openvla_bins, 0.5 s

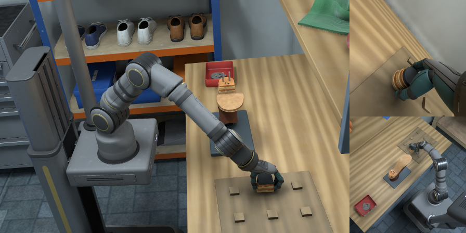R 274 209 1328, 11 80 59, 99 -8 -8, 45, tips 13 9 105, 18 67 105, 3 67 105. Base. Camera 1002, -10 -80 -58

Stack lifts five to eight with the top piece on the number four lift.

126 112 117 128 128 128 96 128 129 127 127 126 127 128 126 127 128 128 128
